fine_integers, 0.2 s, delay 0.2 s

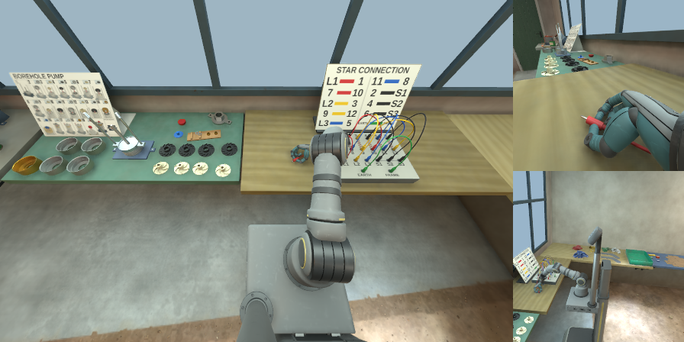R 498 -26 -3, -44 52 -73, 76 65 0, 3, tips 16 27 90, 17 47 91, 5 38 59. Base. Head 0 57. Camera 9 158 664, 54 0 -84, 0 -100 0
49785,-2575,-257,-10190,-22000,-4035,302,1621,2653,8984,1683,4665,9115,526,3766,5904,0,0,0,-17,9995

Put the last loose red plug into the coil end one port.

49730,-2517,1026,-10180,-22005,-4031,0,1523,3431,8704,1653,4037,8755,532,3761,5527,13,-1,3,-35,9992
